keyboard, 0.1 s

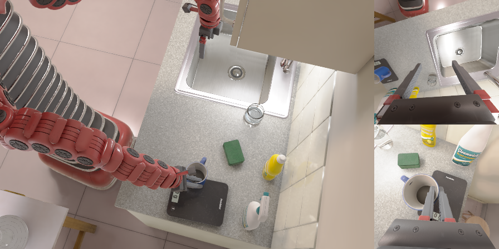R 54 1220 237, 60 80 4, 6 0 -100, 10. L 81 1029 691, 0 100 0, 39 0 92, 80. Camera 1355, 1 94 35, 100 -1 0

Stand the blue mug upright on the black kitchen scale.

R> d2 s17 e3 x10 L> s1
